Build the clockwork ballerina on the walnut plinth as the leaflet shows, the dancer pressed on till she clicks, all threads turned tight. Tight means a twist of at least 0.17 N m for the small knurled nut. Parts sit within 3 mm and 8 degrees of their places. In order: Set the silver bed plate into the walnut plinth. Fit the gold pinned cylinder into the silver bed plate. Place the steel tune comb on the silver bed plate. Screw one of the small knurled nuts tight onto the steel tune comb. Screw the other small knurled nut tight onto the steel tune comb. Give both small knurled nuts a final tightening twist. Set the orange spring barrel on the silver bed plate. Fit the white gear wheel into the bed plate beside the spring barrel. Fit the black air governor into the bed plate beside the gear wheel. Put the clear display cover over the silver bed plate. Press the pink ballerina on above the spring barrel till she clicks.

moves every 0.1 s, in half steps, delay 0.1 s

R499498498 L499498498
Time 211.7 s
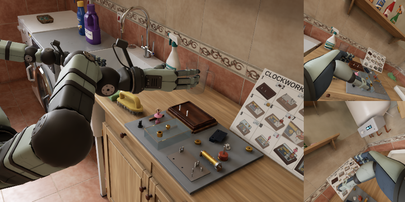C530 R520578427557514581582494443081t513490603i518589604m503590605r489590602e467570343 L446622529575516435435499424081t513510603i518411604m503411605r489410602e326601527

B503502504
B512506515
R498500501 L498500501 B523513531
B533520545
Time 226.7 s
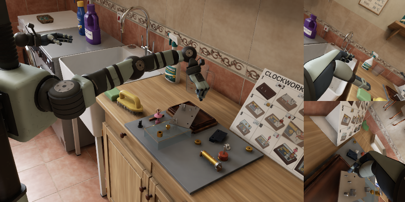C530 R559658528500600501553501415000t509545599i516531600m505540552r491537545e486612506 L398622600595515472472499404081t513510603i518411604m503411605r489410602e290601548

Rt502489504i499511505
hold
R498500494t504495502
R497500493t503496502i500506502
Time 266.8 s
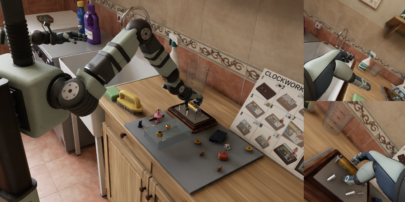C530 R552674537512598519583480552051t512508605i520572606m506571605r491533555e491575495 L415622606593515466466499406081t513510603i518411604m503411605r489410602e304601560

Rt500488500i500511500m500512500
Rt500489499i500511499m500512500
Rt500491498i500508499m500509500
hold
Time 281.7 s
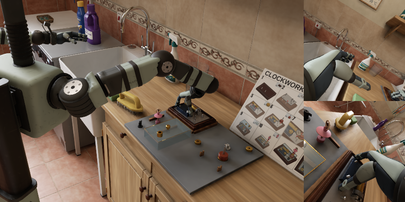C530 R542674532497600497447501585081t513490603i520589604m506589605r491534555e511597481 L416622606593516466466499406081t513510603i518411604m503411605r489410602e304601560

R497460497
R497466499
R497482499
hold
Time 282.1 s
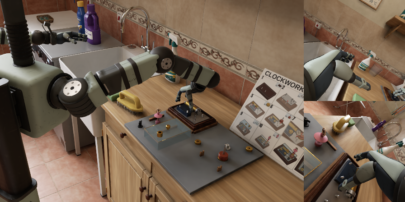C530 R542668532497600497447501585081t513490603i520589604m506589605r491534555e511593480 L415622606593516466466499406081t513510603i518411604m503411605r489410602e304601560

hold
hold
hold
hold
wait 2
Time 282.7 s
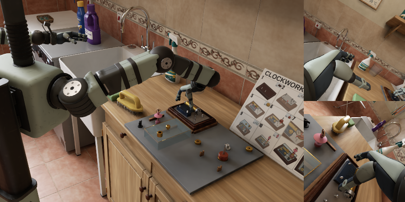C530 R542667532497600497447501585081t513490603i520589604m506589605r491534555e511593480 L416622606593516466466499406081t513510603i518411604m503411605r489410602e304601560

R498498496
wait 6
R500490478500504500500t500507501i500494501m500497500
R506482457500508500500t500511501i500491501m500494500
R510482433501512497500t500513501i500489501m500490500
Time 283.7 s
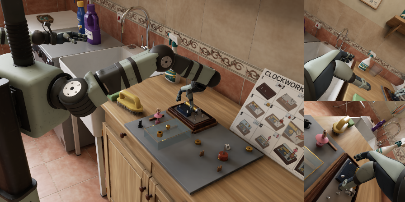C530 R543666529497600497449501586081t513493604i520586605m506588605r491534555e510591479 L416622606593516466466499406081t513510603i518411604m503411605r489410602e304601560

R513490415501518497500t500512500i500489500m500489500
R515496405502522499500t500511500i500489500m500489500
R518500402500524500500t500511500i500489500m500489500
R519504399500526500500i500489500m500489500
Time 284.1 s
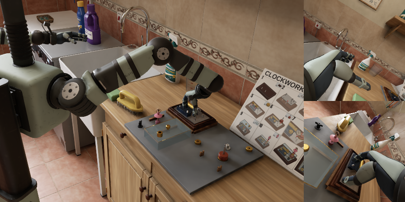C530 R546664512498600499461500592053t513508604i520572605m505575605r491534555e509583473 L415622606593515466466499406081t513510603i518411604m503411605r489410602e304601560

R518506402501524497500t500506500i500495500m500489500
R515512410501522497500t500504500i500496500m500495500
R513518421500520500500t500499500i500499500m500499500
R510530440500516500500t500506499i500495499m500498499r500500499
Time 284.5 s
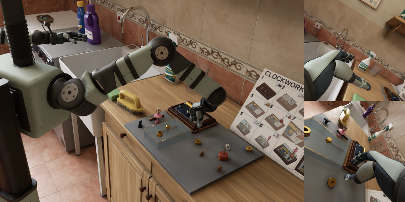C530 R550666492499600500478500598037t513515605i520564605m505564605r491534555e509580464 L416622606593516466466499406081t513510603i518411604m503411605r489410602e304601560

R507538458499510498500t499500500i500499500m500498500r500499500
R502536480t500505500i500497500m500497500
R499528492500502500500t500499500i500501500m500499500r500500501
R499514498i500501500
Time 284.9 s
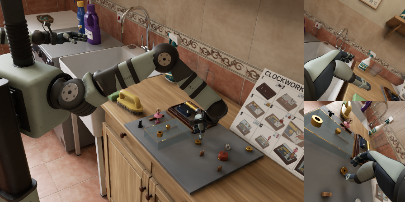C530 R552674484499600500485500599032t513517604i520561605m505562605r491533555e512583460 L416622606593516466466499406081t513510603i518411604m503411605r489410602e304601560

R497504499
hold
R497498499
hold
hold
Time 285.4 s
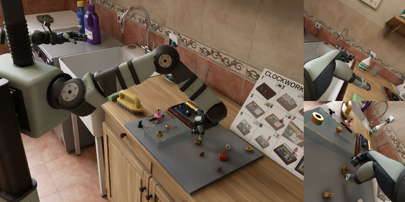C530 R552675484499600500485500599034t512516604i520563605m505562605r491534556e512584460 L416622606593516466466499406081t513510603i518411604m503411605r489410602e304601560

hold
R498518501
R499534503
R500536500
R500526500
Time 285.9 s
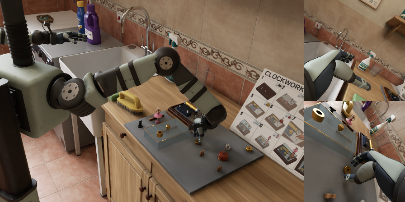C530 R552679485499600500485500599034t512516604i520563605m505562605r491534556e513587460 L415622606593516466466499406081t513510603i518411604m503411605r489410602e304601560

R497514499
hold
hold
hold
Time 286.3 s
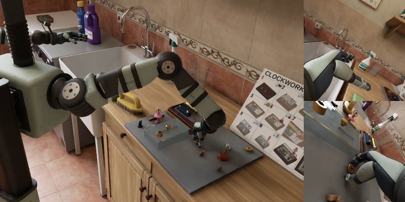C530 R552683485499600500485500599034t512516604i520563605m505562605r491534556e514590460 L416622606593516466466499406081t513510603i518411604m503411605r489410602e304601560

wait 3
Rt500503500i500497500m500497500
Rt500504500i500495500m500496500
Rt500504500m500496500
Rt500504500i500495500m500496500
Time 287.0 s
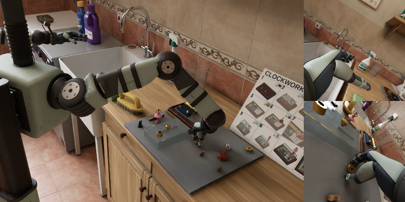C530 R552683485499600500485500599030t513518604i520560605m505560605r491534556e514589460 L416622606593516466466499406081t513510603i518411604m503411605r489410602e304601560

Rt500503500i500495500m500496500
Rt500503500i500495500m500496500
Rt500504500i500495500m500496500
Rt500499500i500501500m500495500
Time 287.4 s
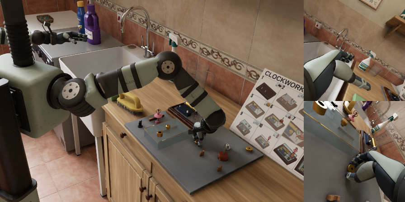C530 R552683485499600500485500599022t513521604i520555605m505556605r491534556e514589460 L416622606593516466466499406081t513510603i518411604m503411605r489410602e304601560

Rt500503499i500498499m500499499r500500499
Rt501509498i499495499m500498499r500500498
Rt501514497i499493498m500497498r500500497
Rt501510498i499495499
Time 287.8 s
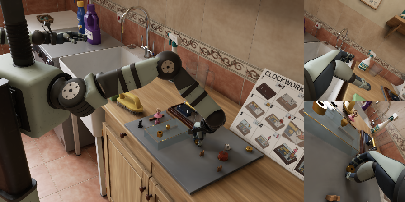C530 R552683485499600500485500599020t513521604i520554605m505554605r491534555e514589460 L416622606593516466466499406081t513510603i518411604m503411605r489410602e304601560

Rt501510497i499494498m500495498r500500498
Rr500500498
Rt501510497r500500498
Rt501511498r500500498
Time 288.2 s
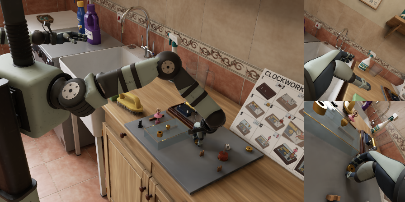C530 R552683485499600500485500599019t513523604i520554605m506554605r491534552e514589460 L416622606593516466466499406081t513510603i518411604m503411605r489410602e304601560

Rr500500498
Ri499493498r500500498
R497490499t501512497r500501498
R497474499r500501498
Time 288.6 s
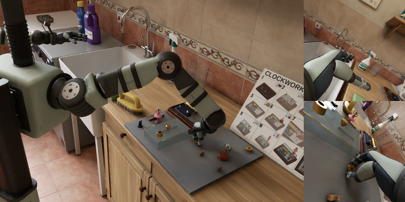C530 R552683485499600500485500599019t513523604i520554605m506554605r491534550e514589460 L416622606593516466466499406081t513510603i518411604m503411605r489410602e304601560

R496452506500496500500r500501498
R493434520500490500500t501513496m499495498
R487430542500482500500r500501499
R480442568500476500500
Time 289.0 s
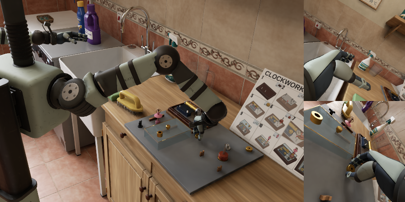C530 R552674487499600500482500598018t513523604i520554605m505554605r491535548e512584461 L416622606593516466466499406081t513510603i518411604m503411605r489410602e304601560

R476460590500474500500i499492498m500494498
R474476601500472500500t501513496
R472486602500470500500
R470490601500470500500
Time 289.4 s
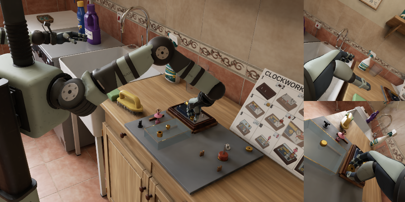C530 R547665505499600499463500593018t513523604i520554605m505554605r491536547e509581469 L416622606593516467466499406081t513510603i518411604m503411605r489410602e304601560

R471490598500472500500
R474492595502474499500
R476496585502480499500
R479500571500484500500
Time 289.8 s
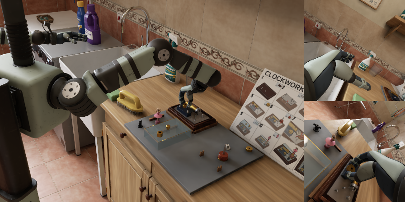C530 R541663526499600499445500583018t513523604i521554606m505554605r491536547e509586478 L415622606593516466466499406081t513510603i518411604m503411605r489410602e304601560

R485508549500490500500
R493518525
R496518506503498501500
R497508499
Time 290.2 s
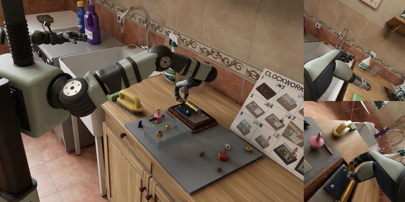C530 R538665538499600499438501579018t513523604i521554606m505554605r491536547e510593483 L416622606593516466466499406081t513510603i518411604m503411605r489410602e304601560

hold
hold
hold
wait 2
R497508499498500501500
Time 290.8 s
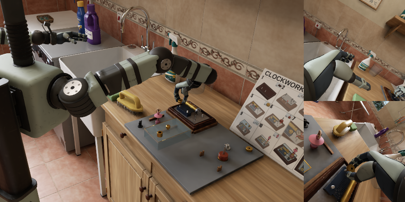C530 R538666538499600500438500578018t513523604i521554606m505554605r491536547e510595483 L415622606593516466466499406081t513510603i518411604m503411605r489410602e304601560

R497518499495500504500
R499520498
R499518498
hold
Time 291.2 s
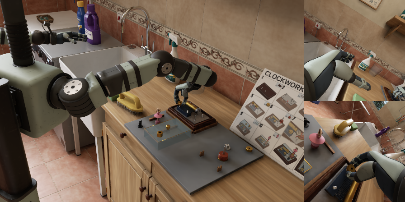C530 R538670538497600497438500578018t513523604i521554606m505554605r491536547e511598483 L415622606593516466466499406081t513510603i518411604m503411605r489410602e304601560

hold
hold
hold
hold
hold
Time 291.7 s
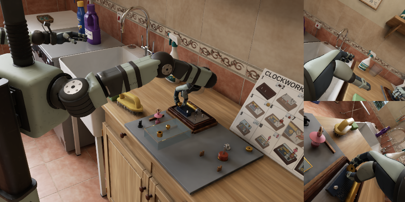C530 R538671538497600498438500578018t513523604i521553605m505553605r491536547e511599483 L415622606593516466466499406081t513510603i518411604m503411605r489410602e304601560

R496502500502528499500
R495500498501558497500
R497498497502574495500m500496499
R497498497500586496500e434420535
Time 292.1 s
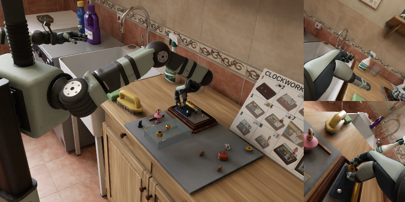C530 R538671538498600499461500592018t512522604i520552605m505553605r491536547e507590486 L416622606593516466466499406081t513510603i518411604m503411605r489410602e304601560

R497498497499598498500
R498500496499606498500
R498500496499606498500
R498500496499608498500t504515497m500494498
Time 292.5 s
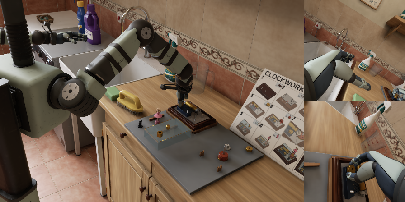C530 R538671538499600499530501595018t511523604i520552605m505554605r491536547e493575493 L415622606593516466466499406081t513510603i518411604m503411605r489410602e304601560

R498500496499608498500
R498500496500606500500
R498500496500606500500
R498502496499606498500
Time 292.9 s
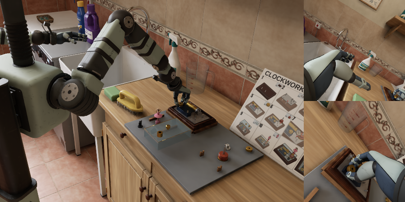C530 R538670538499600499588501547018t512524604i521553605m506555606r491536547e476570502 L415622606593515466466499406081t513510603i518411604m503411605r489410602e304601560

R497502497499608498500
R497500497500608500500t503513496i498491497m499492497
R498502496500606500500
R498502496500608500500
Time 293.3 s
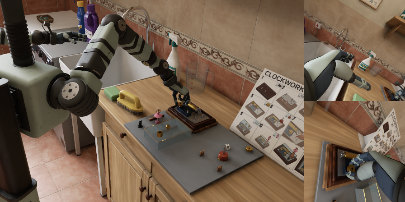C530 R538670538500600499596500472018t513524604i521554606m505555606r491536547e468575511 L415622606593515466466499406081t513510603i518411604m503411605r489410602e304601560

R497500499500606500500
R497500499500606500500
R497500499500598500500
R496500500500562500500
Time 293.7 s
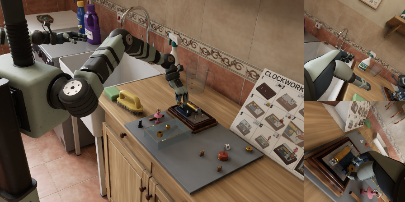C530 R538670538500600499549499413018t514524604i521554606m505555605r491536547e473590517 L415622606593516466466499406081t513510603i518411604m503411605r489410602e304601560

R496500500500522500500
R496500500t500512497
hold
Rt500509498i498492498m500494498
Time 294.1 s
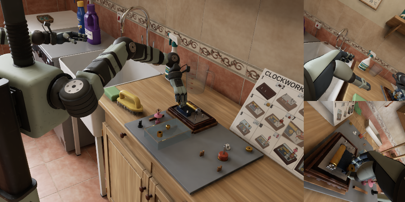C530 R538670538500600499531499405018t514524604i521554606m505555605r491536547e476598518 L415622606593516466466499406081t513510603i518411604m503411605r489410602e304601560

Rt500503499i499497499m500498499
Rt501500500i500499500m500501500
Rt501499500i500500499
Rt500499500i500500499m500501500
Rt500498500i500500499
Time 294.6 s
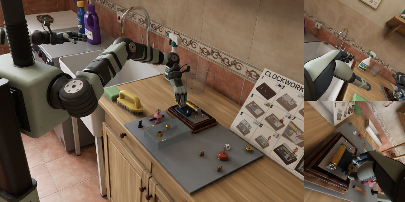C530 R538670538500600499531499405021t514523604i521556606m505557606r491536547e476599518 L415622606593515466466499406081t513510603i518411604m503411605r489410602e304601560

Rt500497500i500502500m500502500
Rt499495500i499505500m500504499r500499502
Rt499496500m500505499r500499504
Ri498503500m500503500r500499504
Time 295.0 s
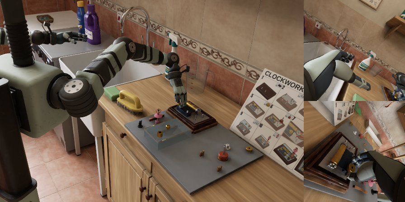C530 R538671538500600499532499405026t514521604i521560605m505559606r491536547e476599518 L415622606593515466466499406081t513510603i518411604m503411605r489410602e304601560

R500498496500494500500t499499500i499500500m500501500r500499505
R502498495500458500500i500499500m500499500r500499504
R501498493500420500500r500499504
R500498494500400500500i500499500e461414479
